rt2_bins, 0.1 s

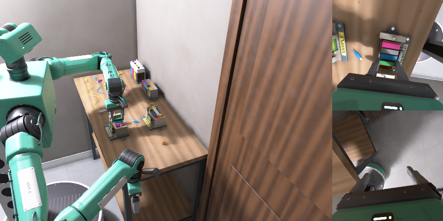R 440 -405 32, 0 0 -100, 0 -100 0, 110. L 437 93 70, 0 1 -100, -98 -17 0, 45. Base. Camera 353 -1123 961, 23 79 -57, 97 -26 3

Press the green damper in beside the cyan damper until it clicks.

0 128 128 128 128 128 128 0 128 128 127 128 128 128 174 128 128 128
